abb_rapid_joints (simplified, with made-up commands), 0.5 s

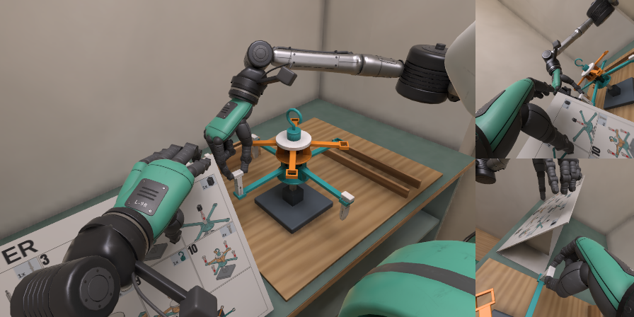R joints 103 12 -81 69 119 -72 -30, 493 114 196, -20 3 -98, 1 100 3, 10, tips 16 29 124, 16 62 126, 7 45 62, -10 43 56, -22 42 51. L joints 1 45 42 135 105 -68 -38, 406 250 267, 54 -39 -74, -34 70 -62, 96, tips 15 12 123, 21 -106 124, 4 -106 125, -13 -107 122, -28 -104 102. Torso joints 210. Base. Camera 75 360 565, 70 -43 -57, -57 -82 -9
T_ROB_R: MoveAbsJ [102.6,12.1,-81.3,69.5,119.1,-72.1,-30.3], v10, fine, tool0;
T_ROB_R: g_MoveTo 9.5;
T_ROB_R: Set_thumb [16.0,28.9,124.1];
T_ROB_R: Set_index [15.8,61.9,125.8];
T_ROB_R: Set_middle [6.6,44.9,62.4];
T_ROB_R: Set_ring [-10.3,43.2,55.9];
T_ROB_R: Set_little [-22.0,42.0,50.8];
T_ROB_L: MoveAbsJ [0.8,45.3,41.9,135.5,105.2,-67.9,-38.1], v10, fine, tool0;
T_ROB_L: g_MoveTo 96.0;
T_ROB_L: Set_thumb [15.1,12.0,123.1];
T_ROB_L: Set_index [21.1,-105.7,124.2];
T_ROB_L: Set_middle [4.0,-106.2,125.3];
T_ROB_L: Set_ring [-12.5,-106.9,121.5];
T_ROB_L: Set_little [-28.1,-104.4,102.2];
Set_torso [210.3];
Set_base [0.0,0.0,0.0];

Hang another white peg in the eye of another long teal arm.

T_ROB_R: MoveAbsJ [100.1,12.8,-84.5,71.7,117.4,-68.8,-29.8], v100, fine, tool0;
T_ROB_R: g_MoveTo 0.0;
T_ROB_R: Set_thumb [17.2,39.8,121.1];
T_ROB_R: Set_index [17.4,50.3,122.4];
T_ROB_R: Set_middle [6.6,44.4,63.0];
T_ROB_R: Set_ring [-10.7,42.7,55.5];
T_ROB_R: Set_little [-21.6,42.0,50.7];
T_ROB_L: MoveAbsJ [0.7,45.1,41.8,135.5,105.1,-67.9,-38.2], v10, fine, tool0;
Set_base [-0.1,0.1,0.0];
